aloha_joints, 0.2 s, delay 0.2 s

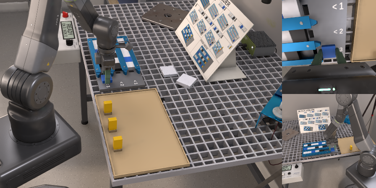R joints -22 35 111 0 34 49, 423 79 892, 0 0 -100, -44 -90 0, 39. Torso joints 482. Camera -274 -863 1771, 53 56 -63, 76 -65 6
[-0.389, 0.613, 1.939, 0.002, 0.591, 0.849, 0.35, 0.482]

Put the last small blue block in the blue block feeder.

[-0.390, 0.617, 1.938, 0.001, 0.590, 0.849, 0.47, 0.482]
